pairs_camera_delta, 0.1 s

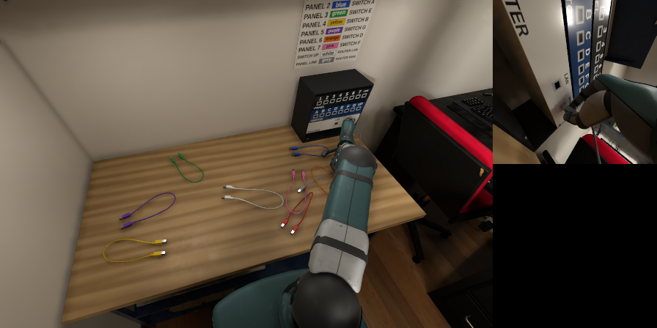R 473 -183 1052, 53 -38 75, -5 -90 -43, 2, tips 16 35 124, 17 58 126, 7 45 63. Base. Head -15 49. Camera 1562, 0 -66 -75

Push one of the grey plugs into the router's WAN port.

position x=+0 y=+1 z=+4 rotation rx=-0.4 ry=-0.1 rz=+0.0 grip=-2 thumb thumb_x=+0 thumb_y=+13 thumb_z=-5 index index_x=+2 index_y=-16 index_z=-6 middle middle_x=+0 middle_y=+0 middle_z=+1 | base forward=+0 left=+0 turn_left=+0.0
